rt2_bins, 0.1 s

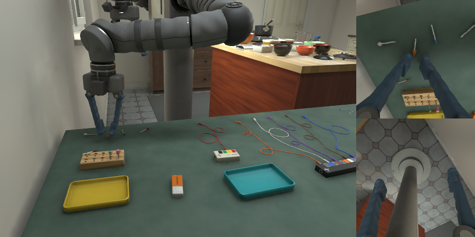R 290 178 211, 0 0 -100, 78 -62 0, 124. L 426 476 34, 5 1 -100, -86 51 -4, 17. Camera 486 1138 336, -36 -85 -39, -92 39 1

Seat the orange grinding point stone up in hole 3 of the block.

0 128 128 128 128 128 128 0 128 127 128 128 129 129 220
